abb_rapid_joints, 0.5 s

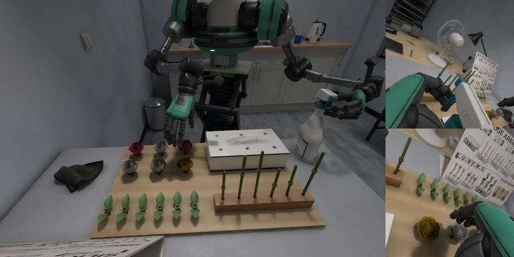R joints 52 13 -61 85 17 -81 58, 550 18 922, 0 0 -100, 100 0 0, 96, tips 15 -12 123, 21 106 124, 4 106 125, -13 107 122, -28 104 102. L joints -20 27 48 95 112 -77 -2, 342 437 999, 26 -92 -28, -96 -26 -6, 57, tips 14 -8 125, 23 -81 125, 6 -79 126, -11 -43 56, -22 -42 51. Torso joints 331. Base. Camera 1004 245 1272, -77 -34 -54, -38 92 -3
T_ROB_R: MoveAbsJ [52.0,12.9,-61.1,85.4,17.3,-80.6,57.5], vmax, fine, tool0;
T_ROB_R: g_MoveTo 96.0;
T_ROB_R: Set_thumb [14.9,-12.0,123.1];
T_ROB_R: Set_index [21.1,105.6,124.2];
T_ROB_R: Set_middle [3.9,106.3,125.3];
T_ROB_R: Set_ring [-12.6,106.7,121.6];
T_ROB_R: Set_little [-28.2,104.3,102.2];
T_ROB_L: MoveAbsJ [-20.3,27.3,48.3,94.8,112.3,-76.9,-2.4], vmax, fine, tool0;
T_ROB_L: g_MoveTo 57.4;
T_ROB_L: Set_thumb [14.0,-8.0,124.7];
T_ROB_L: Set_index [22.7,-81.3,125.4];
T_ROB_L: Set_middle [6.0,-79.4,125.7];
T_ROB_L: Set_ring [-10.5,-42.7,55.7];
T_ROB_L: Set_little [-22.0,-42.1,50.6];
Set_torso [330.9];
Set_base [0.0,0.0,0.0];

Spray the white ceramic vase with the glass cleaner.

T_ROB_L: MoveAbsJ [-20.3,27.1,48.0,94.3,112.0,-77.0,-2.9], vmax, fine, tool0;
T_ROB_L: g_MoveTo 4.4;
T_ROB_L: Set_thumb [15.6,-46.1,116.4];
T_ROB_L: Set_index [22.4,-61.2,121.5];
T_ROB_L: Set_middle [6.2,-60.0,119.4];
T_ROB_L: Set_ring [-9.6,-40.6,59.7];
T_ROB_L: Set_little [-20.7,-40.2,55.1];
